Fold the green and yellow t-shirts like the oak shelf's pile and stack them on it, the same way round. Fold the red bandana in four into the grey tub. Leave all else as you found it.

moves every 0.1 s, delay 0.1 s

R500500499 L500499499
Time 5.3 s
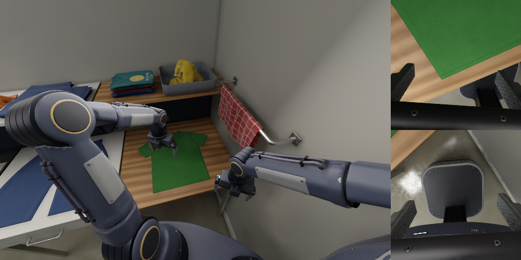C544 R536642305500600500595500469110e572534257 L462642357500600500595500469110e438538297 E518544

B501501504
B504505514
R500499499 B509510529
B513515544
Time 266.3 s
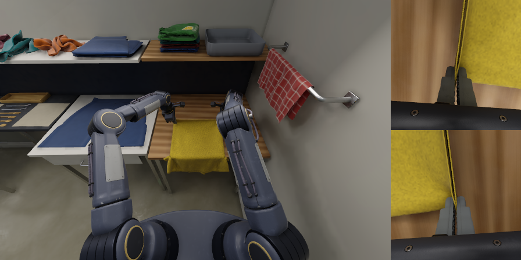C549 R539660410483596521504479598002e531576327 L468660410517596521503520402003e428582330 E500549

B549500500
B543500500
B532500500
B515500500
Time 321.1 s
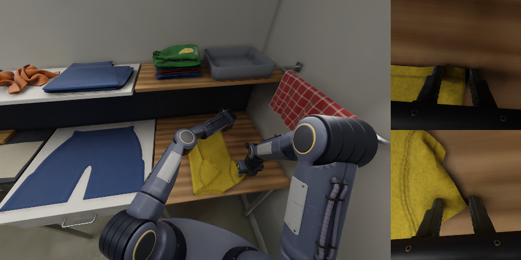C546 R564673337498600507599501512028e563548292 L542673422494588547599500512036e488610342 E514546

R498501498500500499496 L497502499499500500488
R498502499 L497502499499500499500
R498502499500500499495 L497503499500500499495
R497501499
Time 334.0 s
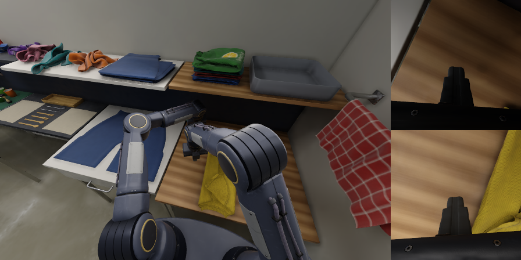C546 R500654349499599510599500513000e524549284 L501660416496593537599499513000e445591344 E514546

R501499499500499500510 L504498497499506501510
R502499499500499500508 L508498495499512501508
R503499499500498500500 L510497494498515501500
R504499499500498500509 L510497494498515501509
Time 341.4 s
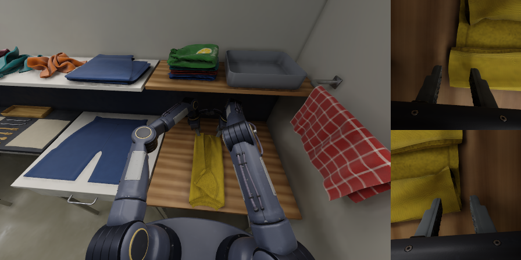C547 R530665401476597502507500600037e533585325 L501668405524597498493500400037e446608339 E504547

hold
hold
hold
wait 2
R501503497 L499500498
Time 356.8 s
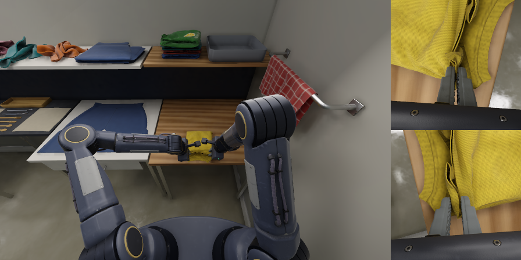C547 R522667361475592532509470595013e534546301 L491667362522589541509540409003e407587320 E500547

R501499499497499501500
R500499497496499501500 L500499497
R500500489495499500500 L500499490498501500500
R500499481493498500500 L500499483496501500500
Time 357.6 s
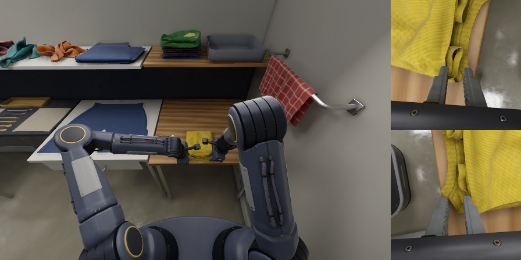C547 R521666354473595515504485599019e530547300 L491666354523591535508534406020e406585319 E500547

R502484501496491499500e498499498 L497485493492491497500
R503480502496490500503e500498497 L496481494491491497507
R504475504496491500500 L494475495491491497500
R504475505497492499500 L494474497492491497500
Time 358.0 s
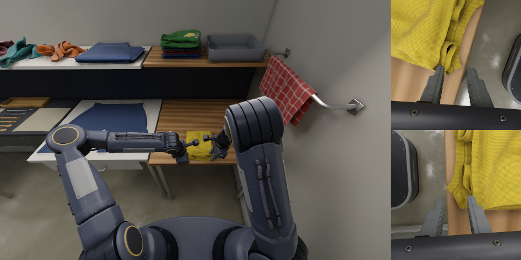C547 R522662353472596507493491599029e528546298 L490662351523593527519523405030e404583316 E500547

R503482503498495499500 L496482498
R501493501499498500500
L501499499499500500500
hold
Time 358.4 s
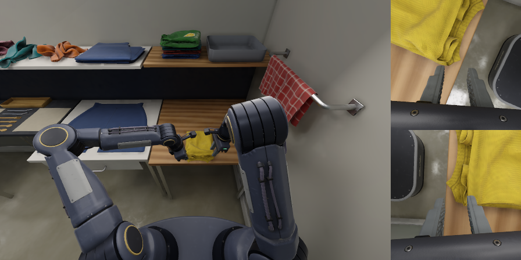C547 R523654355473596500484495599029e529545297 L488654350524595521529514405030e402579313 E500547

L500499500500500500500
L500499499 B501500500
B507500500
B520501500
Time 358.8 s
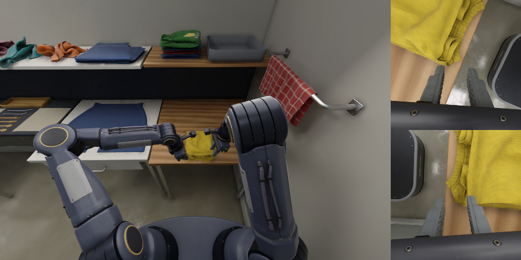C547 R523654355473596500484495599029e529545297 L488654350524595520529513405030e402580313 E500547

R501500500 B535502500
B547503500
B557504499
B562504499
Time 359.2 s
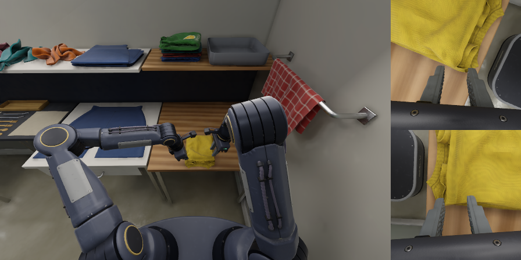C547 R523654355473596500484495599029e529545298 L488654351524595521529513405030e402580314 E500547

B563504500
B560504500
B555503500
B546503500
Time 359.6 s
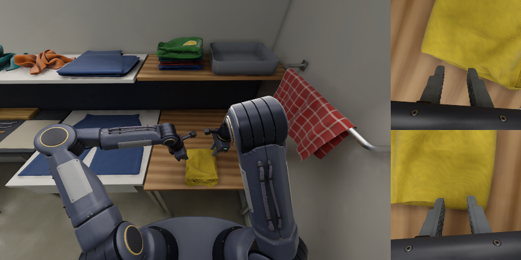C547 R523654355473596500484496599029e529545300 L488654350524595520529513405030e402580316 E500547

B533502500
B518501499
hold
hold
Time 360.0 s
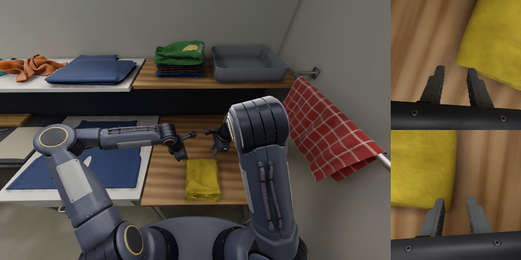C547 R523654354473596500484496599029e529544296 L488654349524595520529513405030e402579312 E500547

hold
hold
hold
hold
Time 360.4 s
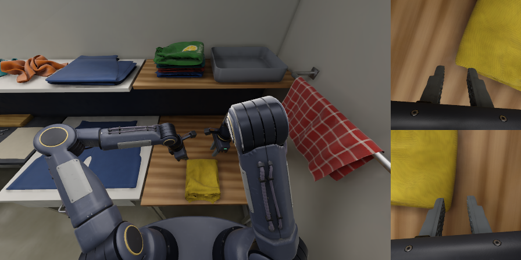C547 R523654355473596500484495599029e529545297 L488654350524595521529513405030e402580313 E500547

hold
hold
R500495499e500496501 L500495499e500496501
R500487499e500488501 L500487499e500488501
R500478499e500480500 L501478499e500480500
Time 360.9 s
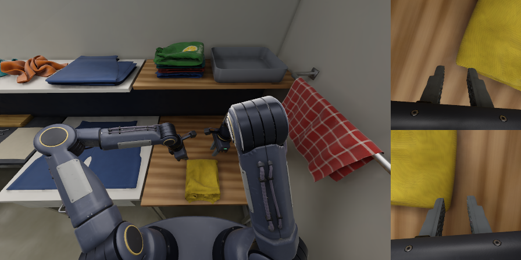C547 R523654355473596500484495599029e529545297 L488654350524595521529513405030e402580313 E500547

R501473499e500477499 L501472499e500476499
R501472499e500477499 L501472499e500476499
R501476499e500479500 L500476499e500478500
R500478499e500479501 L500478500e500479501
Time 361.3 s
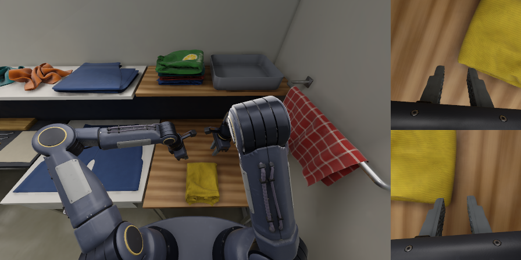C547 R523652355473596500484495599029e529545296 L488652350524595521529513405030e402580313 E500547

R500480499e500480503 L500481499e500480501
R500485499e499483505 L501486499e500483503
L501492499
hold
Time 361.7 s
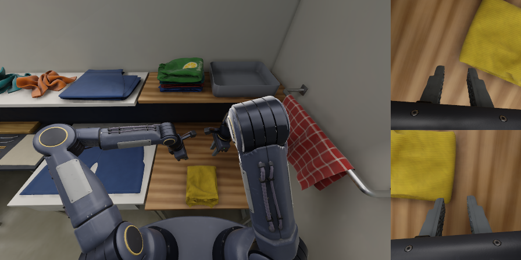C547 R523654355473596500484495599029e529545297 L488654350524595521529513405030e402580313 E500547

hold
hold
L500499499
R499500499500498500503 L500500498500499500500
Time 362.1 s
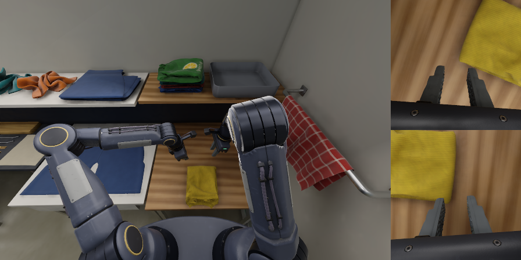C547 R523654355473596500484495599029e529545297 L488654350524595521529513405030e402579313 E500547

R495504497500492499500 L501504492499493499500
R490509495499487497500 L502509486498488497503
R487511494499484497500 L502511483497485497500
R487511493499483497500 L502511484497484497505
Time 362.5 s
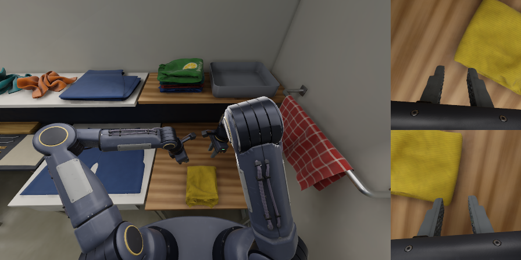C547 R521656354474597497474496597032e528546298 L488656347524595521537511408030e402579313 E500547

R488510494499483497500 L503511484498485497500e502501503
R488511494499482497504 L502511483498485497500
R487511494499483497500e485510505 L502511484497485497500
R487511494499483497500e484511503 L502511484497484497503
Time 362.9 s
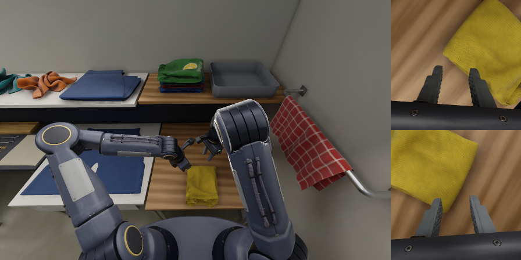C547 R515661352482598489448500585036e524549301 L489661340523594523559505420035e403578314 E500547

R487511494500483497500 L503511484497484497500
R487510494500483497503 L502511484497485497500
R488511493499483497500 L502511484497485497500
R487511494499483497500 L502511483498485497503
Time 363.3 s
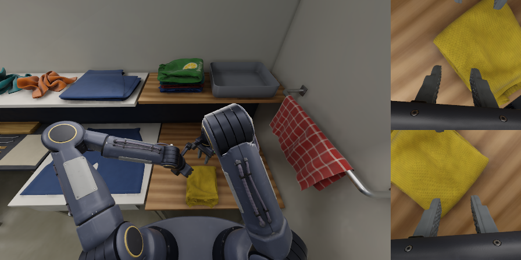C547 R509666349489598484429504570039e518553302 L490666334522594524576499435038e405579315 E500547

R488511494499483497500 L503511483498484497500
R488511494499483497504e484511501 L503511484497485497500
R487511494499483497500 L502511484497485497500
R487511494499483497500 L502511484497485497504e504517510
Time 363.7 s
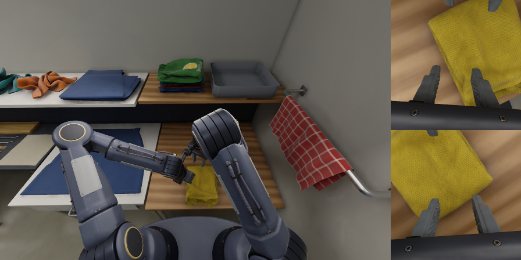C547 R504671347498598481414508551043e512558303 L491671328521594525588493453041e408582319 E500547

R487511494499483497500 L503511483498484496500
R488511494500483497503 L503511484498484497500
R488511494500483497500 L502511484497484497500
R488511494499483497500 L502511484497485497503
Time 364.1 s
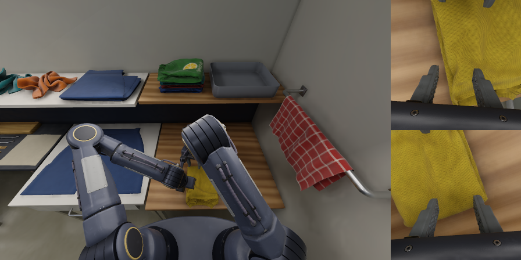C547 R499676345508598481405513528046e506562303 L492676321519594527596488474045e411589323 E500547

R487510494499483497500e485513497 L502511484497485497500
R489510494499484498500e485512496 L503510485498486497500
R494506496500490499500e491507498 L502506490499491498500
hold
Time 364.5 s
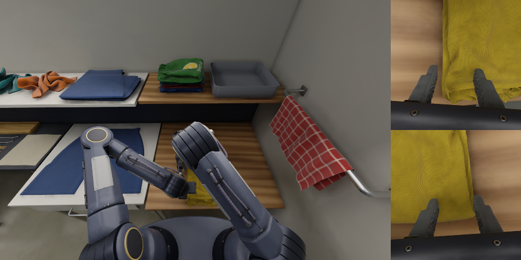C547 R494680343516597482402517505046e500567301 L492680315518595527598483495048e414596327 E500547

hold
hold
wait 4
R500504500 L501500500
R500508500500499500500
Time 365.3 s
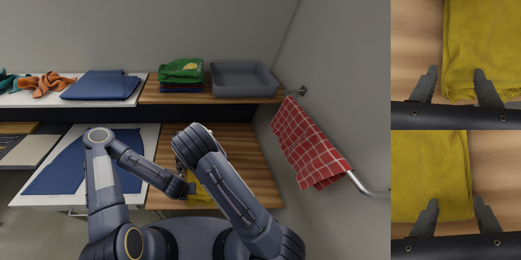C547 R493681343516597482402517504046e500567301 L492681315518595527598482496048e415598327 E500547

R501507499 L501500499
hold
hold
L501499499
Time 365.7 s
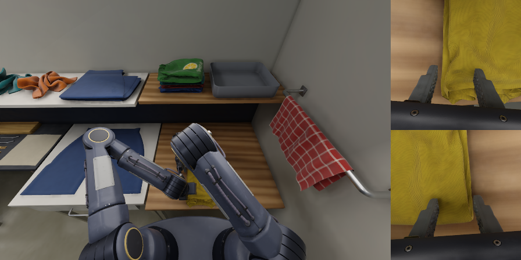C547 R493683343516597482402517503046e499569302 L492681315518595527598482496048e415598327 E500547

hold
R501500499 L501500499
R501501499
L501501499
R501501499 L501501500
R501501500 L501501500
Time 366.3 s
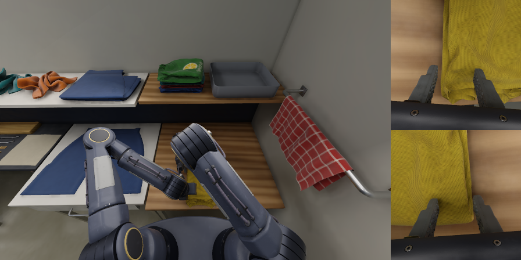C547 R494684343516597482402517503046e499569302 L492681315518595527598482496048e415598327 E500547

R501502500 L501501499
L501501499
R501501499 L501501499
L501501499
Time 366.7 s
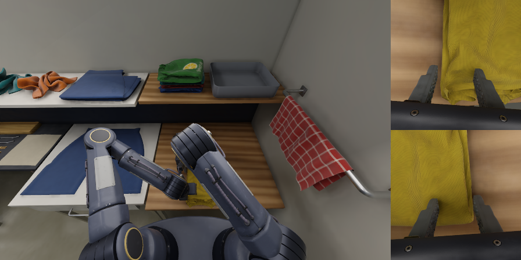C547 R494684343516597482402517503046e499569303 L492682315518595527598482496048e415599328 E500547

L501501499
R501500499 L501501499
R501501499 L501501500
hold
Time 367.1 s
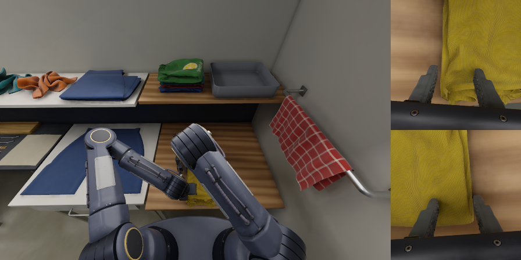C547 R494685343516597482402517503046e499570303 L493682315518595527598482496048e415599328 E500547

hold
hold
R502499499500500500497 L502500499501500500495
L503500499500500500490
R501499499500500500492 L501499499
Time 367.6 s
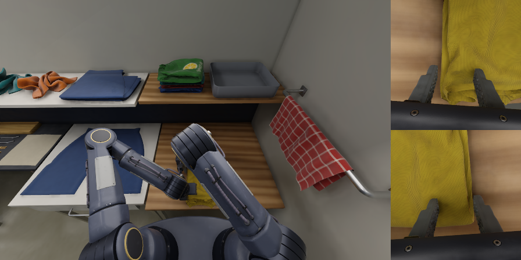C547 R494685343516597482402517503046e499570303 L493683315518595526598482496048e415599328 E500547

hold
hold
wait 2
R500499499500500500503 L501500499500500500503
R500498499499500500500 L501500499498500500500
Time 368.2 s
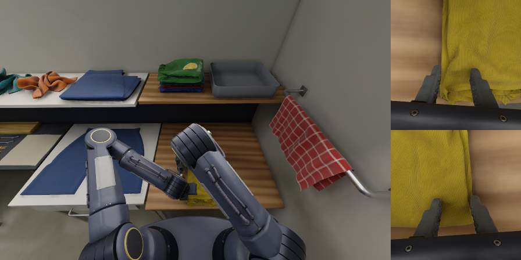C547 R494685343517597482402517503038e499570303 L493682315518595526598482496038e415599328 E500547

R500497499497500500506 L501500499495500500506
R501497500496499500500 L502501499494500501500
R500497500497499500503 L502501499494500501503
R500498499497500500500 L502502499494499500500
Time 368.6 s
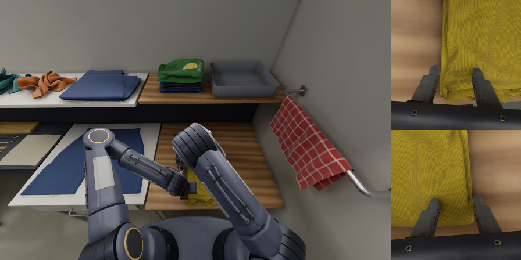C547 R494684343517596479402518502044e500570304 L493683315518596521598482497044e414599327 E500547

R500499499497500501500 L501502499494499500500
R501502499497500501500 L501504499495500500500
R501504499 L501506500
R500509499 L501511499499500500500
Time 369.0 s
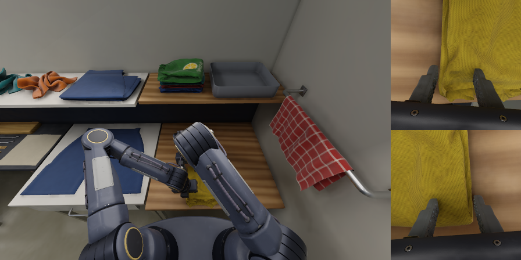C547 R494684343516595475401517501047e501572306 L493684315517598513598483499047e413599327 E500547

R500513499 L501513499
R501510499 L500509499
L500503499
R501499499500500500500
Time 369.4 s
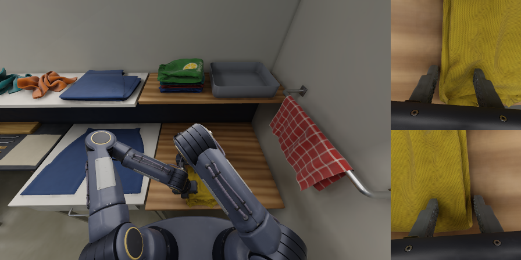C547 R493689343516595474401517501047e501575308 L493689315518598512598482499047e414602327 E500547

hold
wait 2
R501500499 L501500499
R501501499 L501501499
hold
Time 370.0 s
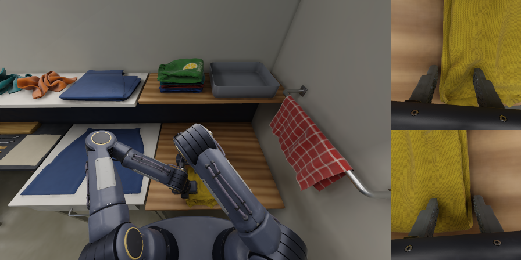C547 R494689343516595474401517501047e501575308 L493689315517598512598482499047e414602328 E500547

L501501500
L501501500
R501500499 L501501499
R501501499 L501501499
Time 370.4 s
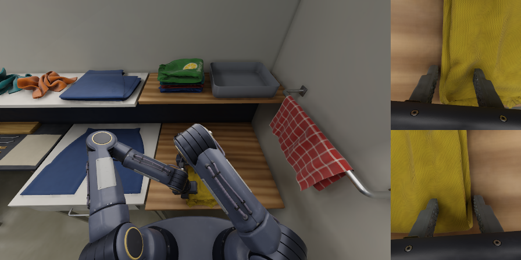C547 R494689343516595474401517501047e501575308 L493689315517598512598483499047e414603328 E500547

L501501499
L501501499
L501501499
R501500499 L501501499
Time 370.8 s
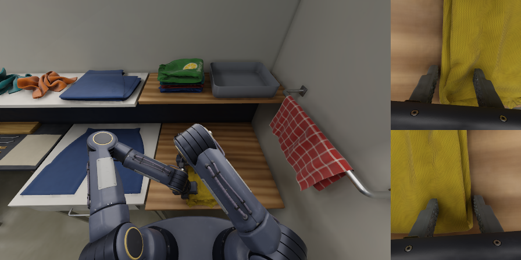C547 R494690343516595474401517501047e500575308 L494690315517598512598482499047e414604328 E500547

hold
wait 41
R501501499 L501500499
L501501499
hold
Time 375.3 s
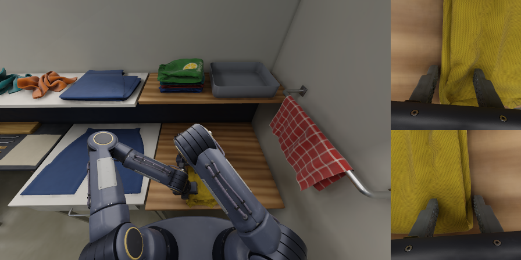C547 R494690343516595474401517501047e500575308 L494690315517598512598482499047e414604328 E500547

L501501499
R501500499 L501501499
R501501499 L501501499
L501501499
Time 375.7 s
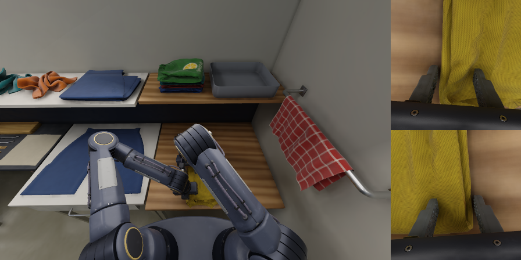C547 R494690343516595474401517501047e500575308 L494691315518598512598482499047e414604328 E500547

hold
R501500500
R501501500500500500496 L501501499500500500496
L502501499
R502500499500500500491 L503501499500500500491
